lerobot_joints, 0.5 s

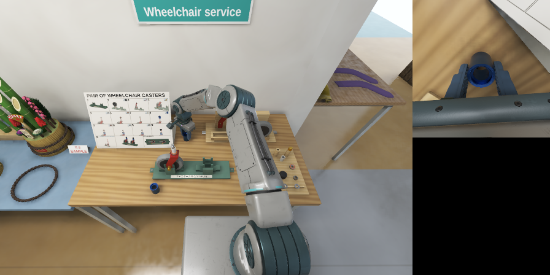R joints -6 71 34 69 -42 53 88, 642 264 25, 0 0 -100, 64 77 0, 36. Torso joints 601. Base. Head 0 51. Camera 0 150 799, 63 0 -78, 0 -100 0
{"j1.pos": -6.3, "j2.pos": 70.9, "j3.pos": 34.4, "j4.pos": 68.7, "j5.pos": -42.3, "j6.pos": 52.5, "j7.pos": 87.7, "grip.pos": 33, "t1.pos": 601.2, "forward.pos": 0.0, "left.pos": 0.0, "turn_left.pos": 0.0, "pan.pos": 0.0, "tilt.pos": 51.0}

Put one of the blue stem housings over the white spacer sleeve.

{"j1.pos": -3.6, "j2.pos": 59.1, "j3.pos": 38.4, "j4.pos": 78.7, "j5.pos": -40.1, "j6.pos": 55.9, "j7.pos": 90.8, "grip.pos": 24, "t1.pos": 601.5, "forward.pos": 0.1, "left.pos": 0.0, "turn_left.pos": 0.0, "pan.pos": 0.0, "tilt.pos": 51.0}
